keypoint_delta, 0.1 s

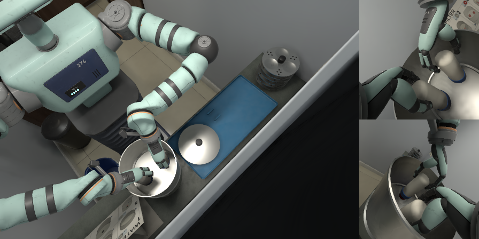R -196 726 69, 0 100 0, 94 -1 34, 54, tips 13 6 104, 18 72 106, 3 72 105. L -124 715 131, -1 100 0, -46 0 89, 40, tips 13 -12 104, 17 -65 105, 3 -64 105. Base. Camera 989, -7 93 36, 100 7 0

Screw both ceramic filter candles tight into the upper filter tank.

R500499501496501498504501501t500500500i500500500m500500500 L500499500507501487493500514t501479495i499513497m501508498 B500500500
